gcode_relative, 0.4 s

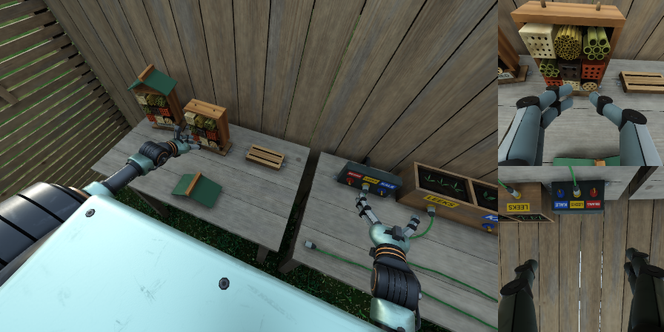R 477 -264 297, 96 -8 -27, 6 100 -7, 126, tips 0 -75 146, 12 74 147, -12 74 147. L 542 480 201, 82 0 -57, 0 -100 0, 23, tips 0 21 146, 12 -21 147, -12 -19 147. Base. Camera 116 30 841, 52 22 -83, 40 -92 0

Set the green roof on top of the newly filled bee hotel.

T1 G91 G1 X0.0 Y-0.1 Z0.0
T2 G91 G1 X-78.9 Y-27.9 Z-37.1 A-0.7 B18.8 C0.1 S33.8
T2 M100 (thumb) 0.0 2.0 0.0
T2 M100 (index) 0.0 -1.5 0.3
T2 M100 (middle) 0.0 -2.0 0.0
